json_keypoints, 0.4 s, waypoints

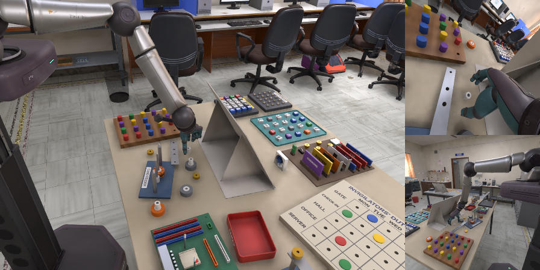R 561 214 39, 1 1 -100, 21 98 2, 72, tips 15 3 125, 24 90 126, 6 91 126, -10 41 61, -22 40 55. Camera 604 -729 749, 1 82 -57, 100 1 4
{"arm": {"points": [559.1, 212.7, 159.2, 550.9, 169.3, 38.5, 570.5, 259.4, 40.0], "thumb": [14.9, 3.2, 124.7], "index": [24.3, 90.4, 125.6], "middle": [5.6, 90.6, 125.7], "ring": [-10.0, 40.5, 61.3], "little": [-22.0, 39.8, 54.8]}}

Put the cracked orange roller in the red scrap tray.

{"arm": {"points": [546.4, 193.7, 239.0, 530.6, 149.8, 118.5, 563.7, 239.3, 119.4], "thumb": [15.0, 1.2, 124.5], "index": [23.4, 91.9, 125.7], "middle": [6.5, 91.8, 125.1], "ring": [-10.0, 40.5, 64.4], "little": [-21.6, 38.7, 59.3]}}
